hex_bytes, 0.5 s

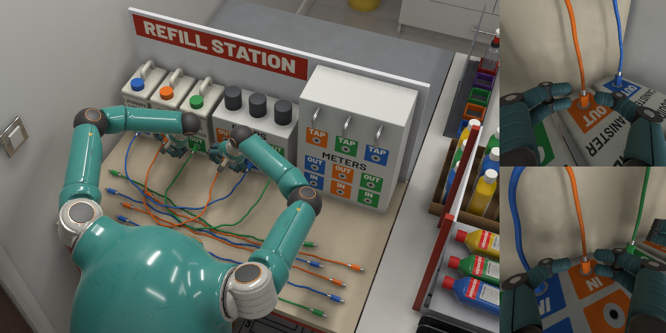R -137 1553 1304, -29 90 33, -84 -40 37, 30, tips 0 -25 129, 12 23 131, -12 23 130. L -341 1552 1395, -46 80 38, -69 -59 41, 29, tips 0 24 129, 12 -23 130, -12 -23 130. Base. Camera 1623, -3 77 64, 100 3 0

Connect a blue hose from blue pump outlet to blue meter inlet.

A8C80C652800800800C58800800800800800800800800800AB07C6665800800800C4C800800800800800800800800800800800800
